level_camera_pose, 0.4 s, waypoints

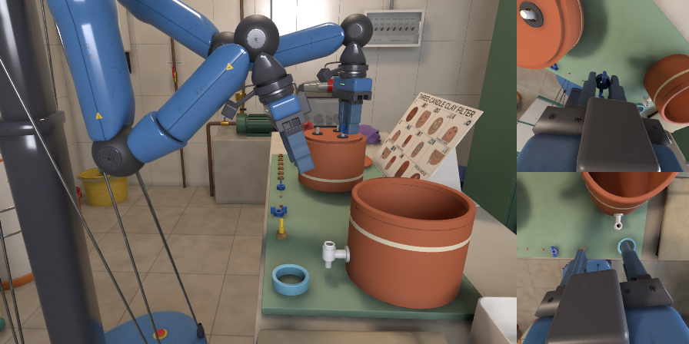R 75 196 626, 35 94 1, 13 -4 -99, 62. L 222 191 867, 0 100 0, 35 0 -94, 25. Base. Camera 1223, 0 33 94, 100 1 0
R519549407535594501513496401062 L556548467500600500535500406025 B500500500

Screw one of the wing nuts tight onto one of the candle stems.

L559548487500600500560500420019
